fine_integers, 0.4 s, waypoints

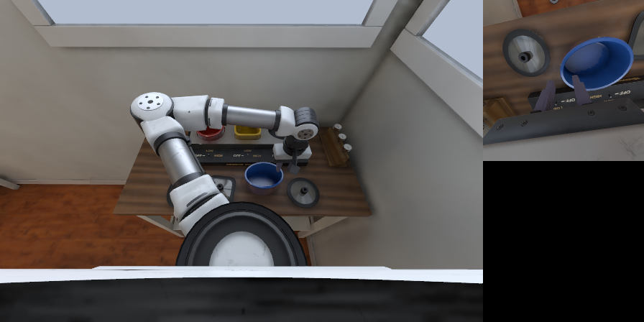R 548 -159 930, 0 0 -100, -5 100 0, 34. Base. Head 0 57. Camera 240 0 1454, 54 0 -84, 0 -100 0
54799,-15879,92994,-720,31383,75,3433,0,0,0,8,9964

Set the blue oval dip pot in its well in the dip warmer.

54738,-15986,87626,-457,31396,75,3433,0,0,0,5,9961
